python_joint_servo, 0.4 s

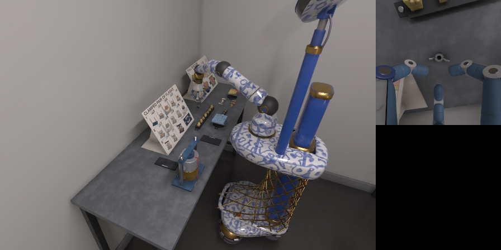R joints 13 62 -31 61 31 65 -91, 596 -286 68, 1 1 -100, 67 74 1, 37, tips 0 -26 133, 23 13 133, -22 14 133. Torso joints 585. Base. Camera 20 1132 902, 35 -74 -58, -90 -43 0
arm.servo_j([0.235, 1.077, -0.543, 1.056, 0.535, 1.133, -1.592])
arm.gripper.move(0.037)
arm.move_thumb(0.000, -0.026, 0.133)
arm.move_index(0.023, 0.013, 0.133)
arm.move_middle(-0.022, 0.014, 0.133)
torso.move(0.585)
base.move(0.000, 0.000, 0.000)

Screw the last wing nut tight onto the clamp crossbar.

arm.servo_j([0.223, 1.088, -0.550, 1.095, 0.557, 1.093, -1.520])
arm.move_index(0.024, 0.013, 0.133)
